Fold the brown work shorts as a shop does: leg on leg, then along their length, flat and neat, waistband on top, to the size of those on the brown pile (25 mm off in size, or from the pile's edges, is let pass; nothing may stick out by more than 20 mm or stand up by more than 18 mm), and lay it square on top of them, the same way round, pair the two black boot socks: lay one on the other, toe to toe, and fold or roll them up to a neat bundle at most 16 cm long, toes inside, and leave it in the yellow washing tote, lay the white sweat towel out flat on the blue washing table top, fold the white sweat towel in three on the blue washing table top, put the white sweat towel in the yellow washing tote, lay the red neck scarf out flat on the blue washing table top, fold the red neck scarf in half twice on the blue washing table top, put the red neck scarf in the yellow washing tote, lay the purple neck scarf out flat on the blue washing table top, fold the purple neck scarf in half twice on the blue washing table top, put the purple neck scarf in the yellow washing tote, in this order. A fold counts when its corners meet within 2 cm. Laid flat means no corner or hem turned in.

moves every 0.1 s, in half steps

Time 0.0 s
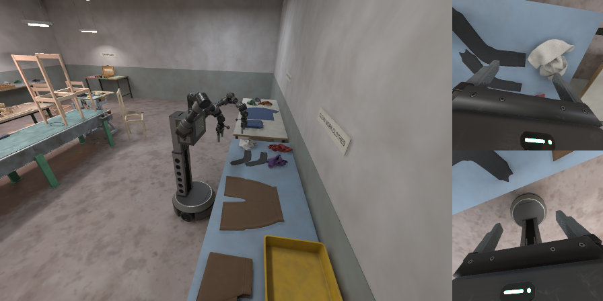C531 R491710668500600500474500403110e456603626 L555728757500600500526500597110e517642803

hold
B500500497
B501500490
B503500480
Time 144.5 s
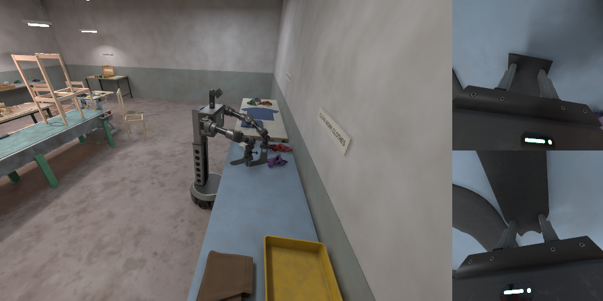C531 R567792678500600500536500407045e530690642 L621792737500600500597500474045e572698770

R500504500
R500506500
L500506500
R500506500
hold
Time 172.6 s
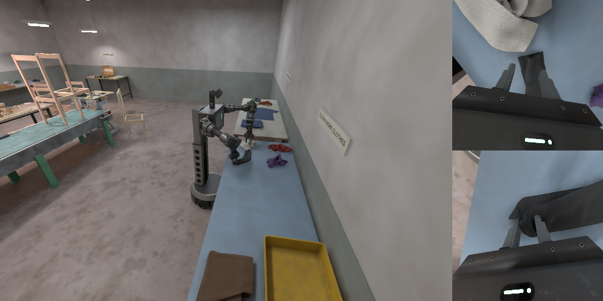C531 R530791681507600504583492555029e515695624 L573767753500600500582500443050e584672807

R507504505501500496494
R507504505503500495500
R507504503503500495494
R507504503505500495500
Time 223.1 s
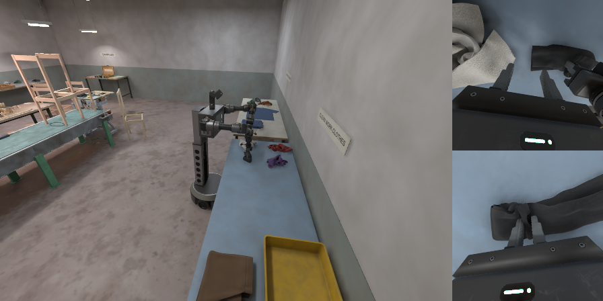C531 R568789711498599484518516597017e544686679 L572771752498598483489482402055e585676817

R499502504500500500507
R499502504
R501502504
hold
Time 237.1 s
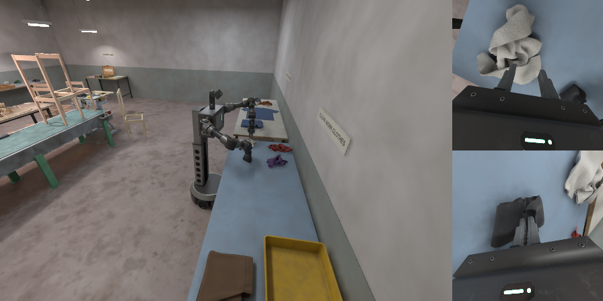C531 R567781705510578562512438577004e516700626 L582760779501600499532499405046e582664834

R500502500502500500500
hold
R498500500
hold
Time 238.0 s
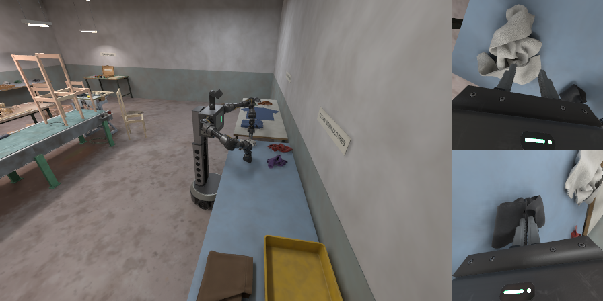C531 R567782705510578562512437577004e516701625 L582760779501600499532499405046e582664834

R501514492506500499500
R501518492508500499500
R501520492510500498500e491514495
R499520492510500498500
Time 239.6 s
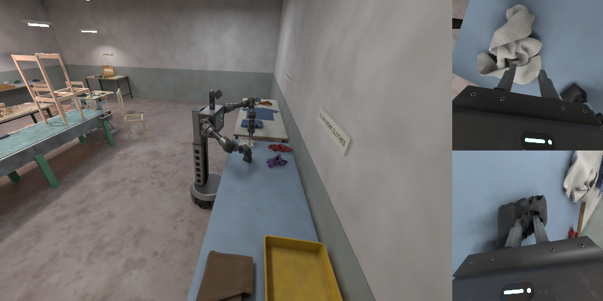C531 R567786704511570570511429570024e513706624 L582760779501600499532499405046e582665834

hold
hold
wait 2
R500504498
R499504494
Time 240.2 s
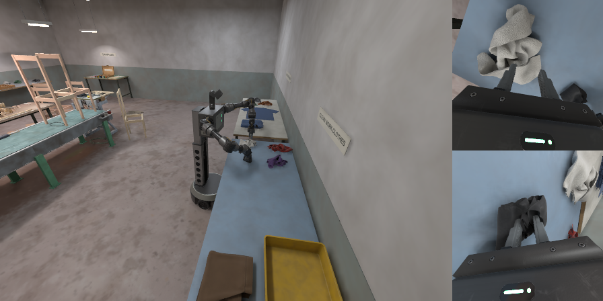C531 R567786704511571570511429570024e513706624 L582760779501600499532499405046e582664834

R498502486
R495502481
R493500471496500503500
R493494467495502505505
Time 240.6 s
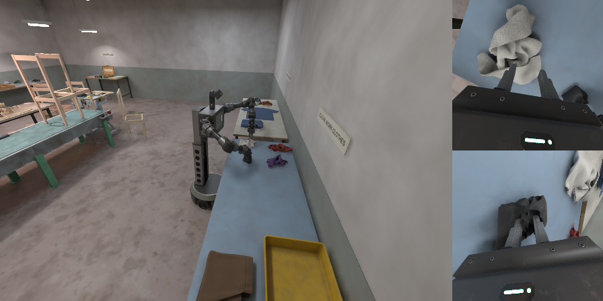C531 R566785699511571569512430570024e511705622 L582760779501600499532499405046e582664834

R494484462489506506500
R495472466481508509512
R498468474476514514500
R500470486474520516507
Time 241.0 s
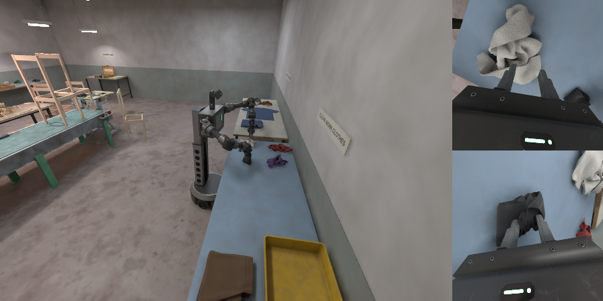C531 R565780693510581558523441577042e511697620 L582760779501600499532499405046e582664834

R501474494474522516500
R502476498474522516508
R502478498474524516500
R500482500474522516505
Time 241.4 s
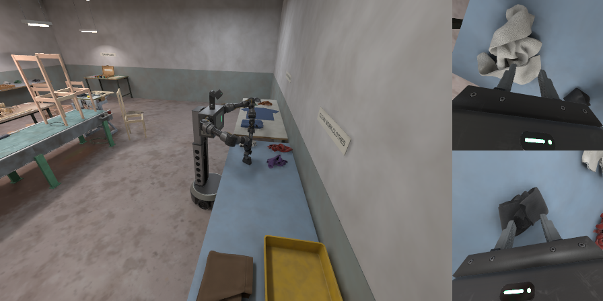C531 R565775692509591541542459581056e516690624 L582760779501600499532499405046e582664834

R501486504478520514500
R503490506482516511503
R501496504485514508500
R501496504487510508500
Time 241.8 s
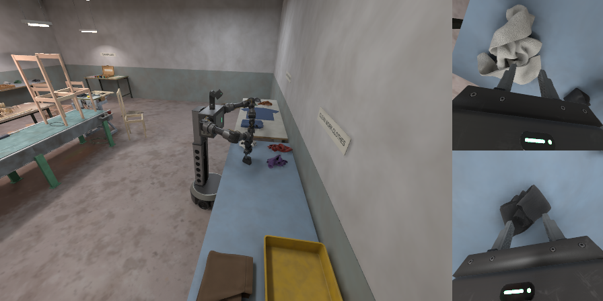C531 R566774693505596529554473580059e522685630 L583760779501600499532499405046e582664834

R501498504491508506500
R501498504494504503500
hold
R500500500
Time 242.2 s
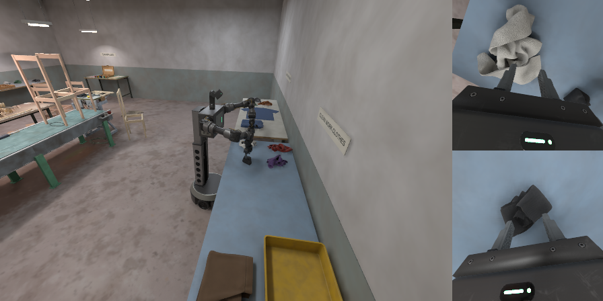C531 R566773694504597525557477579059e525684633 L582760779501600499532499405046e582664834

hold
hold
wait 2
R500500500502496500500
R500500498502492498500
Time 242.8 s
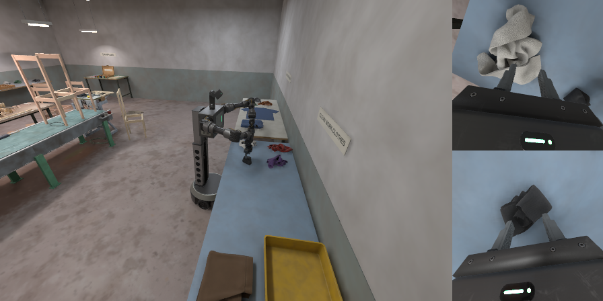C531 R566773694504596526555476580059e525684633 L582760779501600499532499405046e582664834

R499502496501488496500
R497504496501482494500
R497506496503478493503e497498492
R499510496505474491500
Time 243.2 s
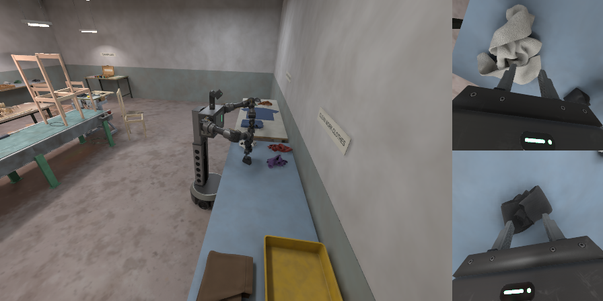C531 R566774693504596528543473586060e524684632 L582760779501600499532499405046e582664834

R499514496504470489500
R497520496504470489500
R500522498505472491500
R500526500505478493500
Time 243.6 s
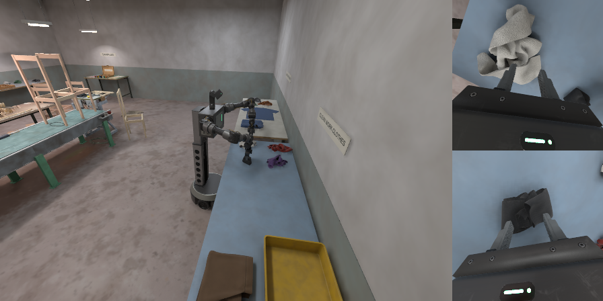C531 R566778692505595532522468592062e523686630 L582760779501600499532499405046e582664834

R500528502503484495500
R500524502501492496500
R500520502500494498500
R500514502
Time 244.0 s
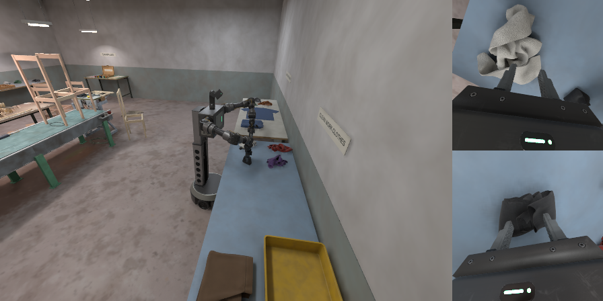C531 R566783693505594533515467593062e523690631 L582760779501600499532499405046e582664834

R500508502502498498500
hold
R498500498500500500500
hold
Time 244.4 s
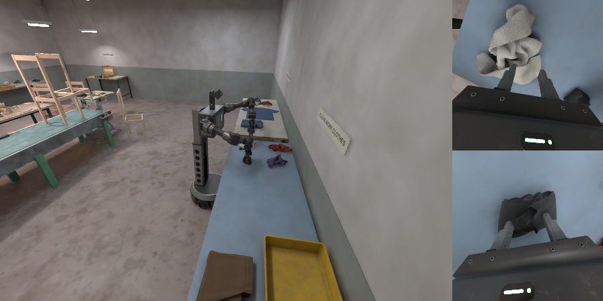C531 R566784693505594534515466593062e522690631 L582760779501600499532499405046e582664834

R500500500
hold
hold
R500500502500500500497
R500500502500500500494
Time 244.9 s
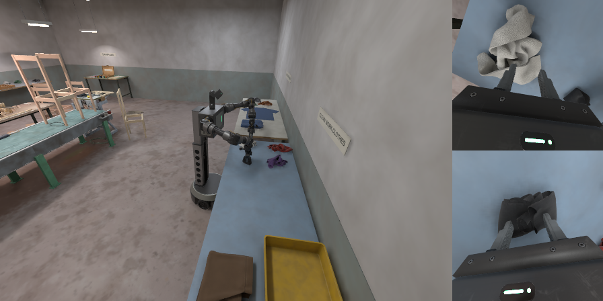C531 R566784693505594533515466593062e523690631 L582760779501600499532499405046e582664834

R501500504
R501498508500500500490
R502498510
R502498512500500500490
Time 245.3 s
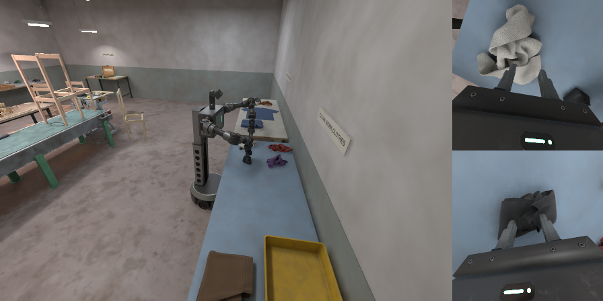C531 R566784694505594533515466593049e523690632 L582760779501600499532499405046e582664834

R503500516500500500490
R503500518500500500490
R503500518500500500490
R503498518500500500490
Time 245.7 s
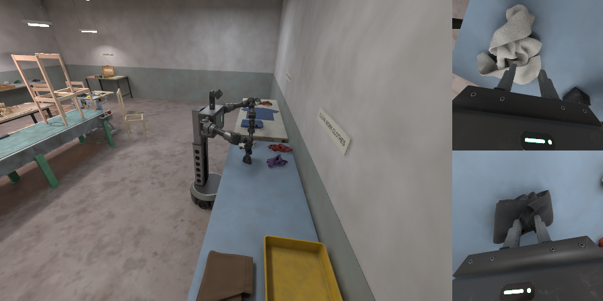C531 R567784698505594533515466593029e525691634 L582760779501600499532499405046e582664834

R501496516500500500490
R500496514500500500490
R502496510500500498490
R501498508500500500491
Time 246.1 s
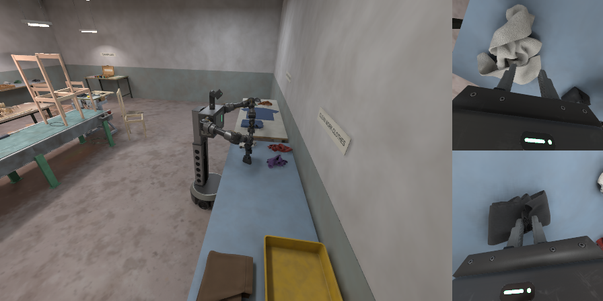C531 R567783700505594533515466593019e526691636 L582760779501600499532499405046e582664834

R501498506500500500488
R501498504
hold
hold
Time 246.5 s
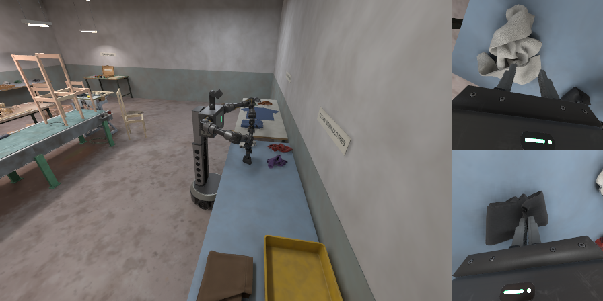C531 R567783701505594533515466593006e527691636 L582760779501600499532499405046e582664834

hold
R500500500500500500490
hold
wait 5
R500498500
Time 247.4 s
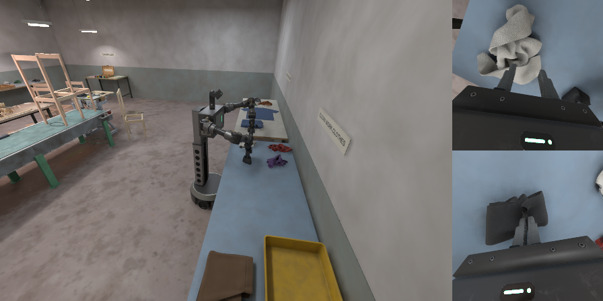C531 R567783701505594533515466593005e527691636 L582760779501600499532499405046e582664834

R500496502498500500500
R499490504494500501500e510482513
R499486506492500501500
R501480508488500502500
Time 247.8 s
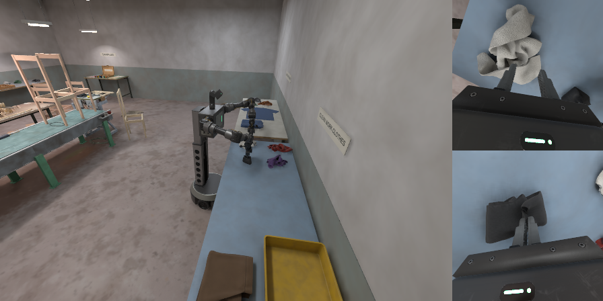C531 R567781702505595530515469594005e528688638 L582760779501600499532499405046e582664834

R499476506484500503500
R500466500486500502500
R499462496492500501500
R498462488500500500500
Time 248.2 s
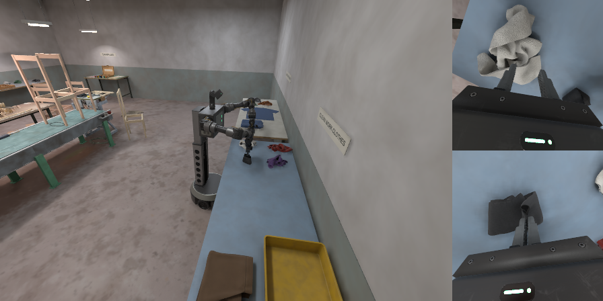C531 R567775702504597522515478596005e531682642 L583760779501600499532499405046e582664834

R497468478506500499500
R497480470514500498500
R497496466522502499500
R494506464526502498500
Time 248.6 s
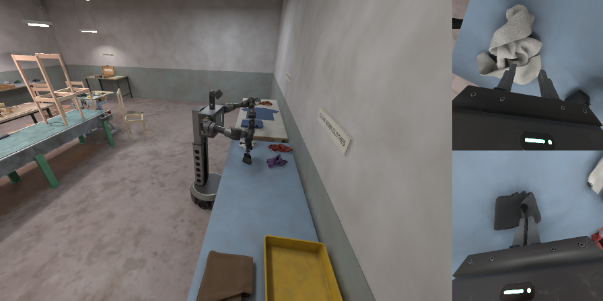C531 R566771697505595530516469594005e525681633 L582760779501600499532499405046e582664834

R496508462526502496500
R497514466524502496500
R497520470522502499500
R498526474520502499500
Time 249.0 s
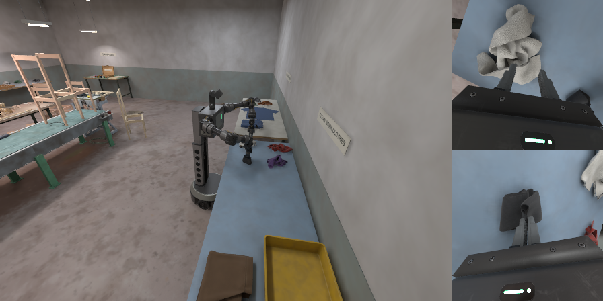C531 R566773690507589546516454587005e515688623 L582760779501600499532499405046e582664834

R498528476518502499500
R499526482516502497500
R498524486514504498500
R498520490510504500500
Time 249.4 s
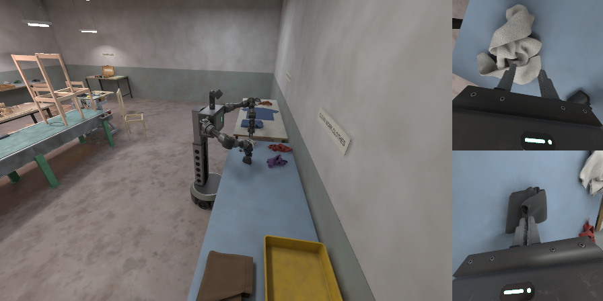C531 R565779686509583556517444581005e510694619 L582760779501600499532499405046e582664834

R499516492508502501500
R501510496
R502506498504500499500
R500502500
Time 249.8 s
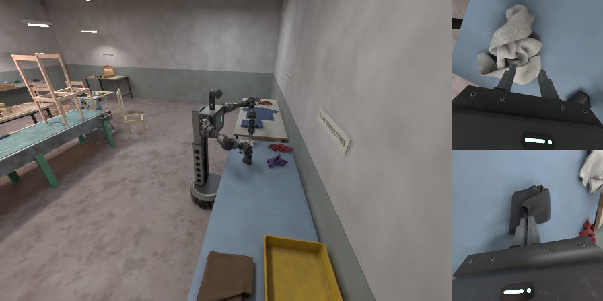C531 R566781685509580559518440578005e509697618 L582760779501600499532499405046e582664834

hold
hold
hold
R500502498
R500506498
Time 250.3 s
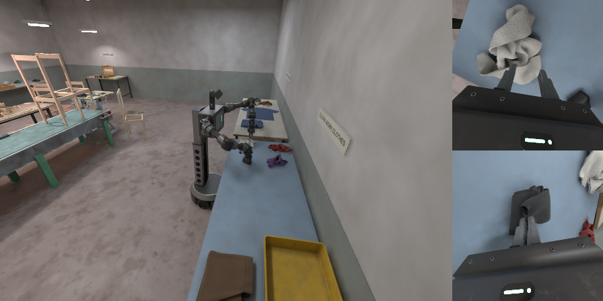C531 R565782685509580559518440578005e508697618 L582760779501600499532499405046e582664834

R499514496498500500500
R499518494496500501500
R499522496494500501500
R500522498494500501500
